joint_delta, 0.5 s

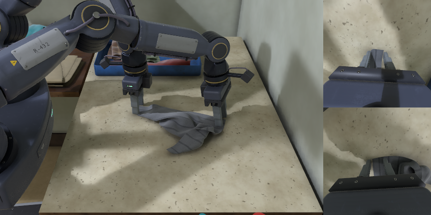R joints -39 92 -63 39 -139 -65 42, 658 32 15, 17 -10 -98, -50 -87 0, 37. L joints -13 45 -3 112 -37 31 25, 421 120 14, 2 0 -100, 33 94 1, 37. Torso joints 488. Base. Camera 399 -711 611, 9 80 -59, 99 -11 0

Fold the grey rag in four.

R502503500498500500501493 L495505496499498498505493
